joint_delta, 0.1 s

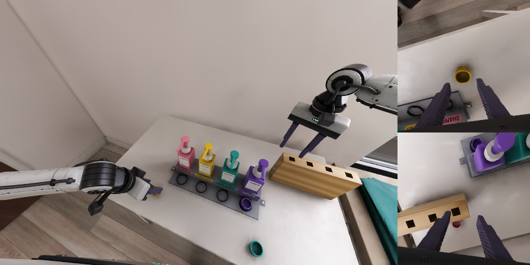R joints 97 55 -97 94 -86 89 -101, 490 -310 198, 0 0 -100, 65 76 0, 56. L joints 58 68 -91 136 43 -64 52, 359 214 55, 33 -15 -93, 41 91 0, 56. Torso joints 396. Base. Camera 151 8 588, 71 7 -71, 10 -100 0

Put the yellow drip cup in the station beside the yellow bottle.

R500500500499500500500500 L482536488501468579433500 B500500500
